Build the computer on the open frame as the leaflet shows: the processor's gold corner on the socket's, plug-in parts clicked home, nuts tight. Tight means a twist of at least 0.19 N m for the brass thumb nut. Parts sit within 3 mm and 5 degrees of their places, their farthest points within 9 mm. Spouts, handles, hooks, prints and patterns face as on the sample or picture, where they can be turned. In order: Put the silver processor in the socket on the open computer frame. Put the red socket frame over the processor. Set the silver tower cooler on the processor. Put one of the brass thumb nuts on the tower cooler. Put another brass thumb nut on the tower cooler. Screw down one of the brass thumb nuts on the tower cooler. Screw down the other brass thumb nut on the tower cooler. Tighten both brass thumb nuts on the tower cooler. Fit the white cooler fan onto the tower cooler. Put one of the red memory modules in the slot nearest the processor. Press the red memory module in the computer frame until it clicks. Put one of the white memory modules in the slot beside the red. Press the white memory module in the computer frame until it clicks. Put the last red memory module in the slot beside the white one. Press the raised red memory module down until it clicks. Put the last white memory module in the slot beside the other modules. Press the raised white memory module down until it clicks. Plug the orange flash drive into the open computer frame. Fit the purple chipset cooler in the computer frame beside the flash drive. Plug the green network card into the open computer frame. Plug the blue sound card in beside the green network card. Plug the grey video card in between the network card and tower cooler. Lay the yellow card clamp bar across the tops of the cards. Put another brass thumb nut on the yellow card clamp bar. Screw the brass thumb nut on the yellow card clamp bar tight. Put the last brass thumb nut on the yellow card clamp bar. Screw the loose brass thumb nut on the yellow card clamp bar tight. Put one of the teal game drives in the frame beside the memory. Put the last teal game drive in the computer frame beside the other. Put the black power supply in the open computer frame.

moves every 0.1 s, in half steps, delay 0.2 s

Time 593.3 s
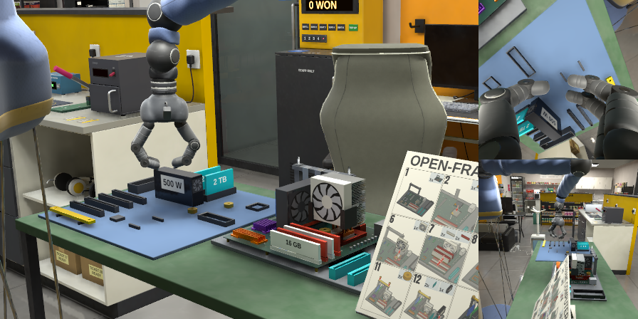C513 R446611677497600498401497484028t500474659i515524660m485524660e531483632

R428528517501476498500
R428528517501476498500
R428528517503476500500
R428526517503478500500
R427526515503478500500e441520553
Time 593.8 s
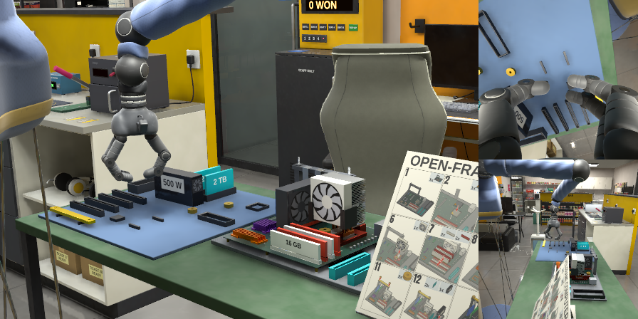C513 R428620682498600498407498463028t500474659i515524660m485524660e517489648

R427526515503478500500
R427526515503480500500
R427526515501480498500
R427526515501480498500
R428526514502482501500
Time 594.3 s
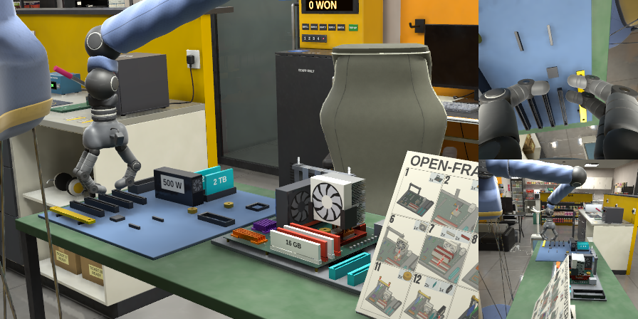C513 R409627687499600499416499445028t500474659i515524660m485524660e500495663

R433524513502484501500e444520533
R439520512503486500500
R445518511503488500500
R454516508500490500500
R464512508500494500500
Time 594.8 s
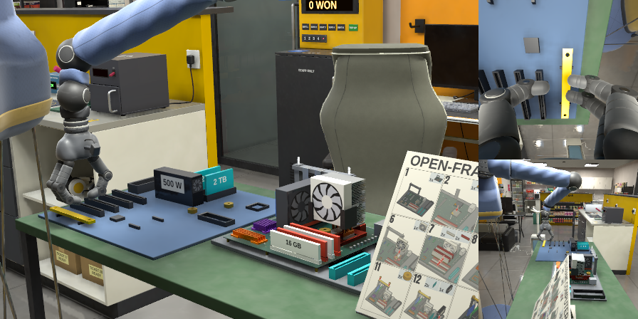C513 R393633691500600500425500434028t500474659i515524660m485524660e487499671

R475506504500496500500
R487502501
hold
R498498499
hold
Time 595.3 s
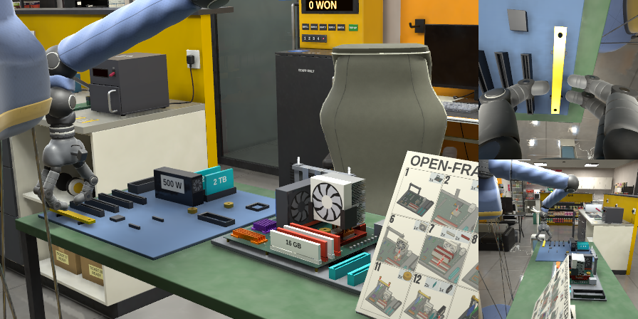C513 R385637692500600500429500430028t500474659i515524660m485524660e479503674

hold
R501508498
R504520495503500500500
R504522495
R500516497
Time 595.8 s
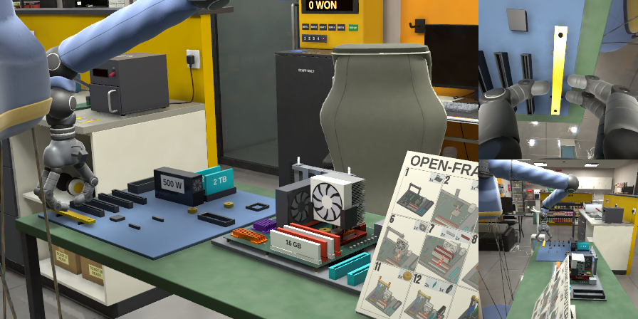C513 R386638692500600500429500430028t500474659i515524660m485524660e479503674

R498508499
R496506499
hold
hold
Rt500504500i500496500m500496500
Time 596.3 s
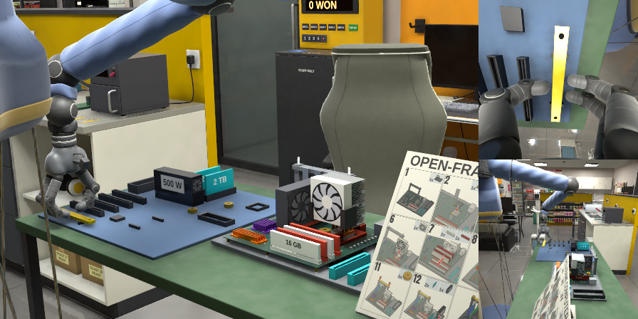C513 R386642692500600501429501430028t500474659i515524660m485524660e480507673

Ri500495500m500495500
Rt500504500i500495500m500495500
Rt500503500i500495500m500495500
R498498499t500503500i500495500m500495500
Rt500503500i500495500m500495500
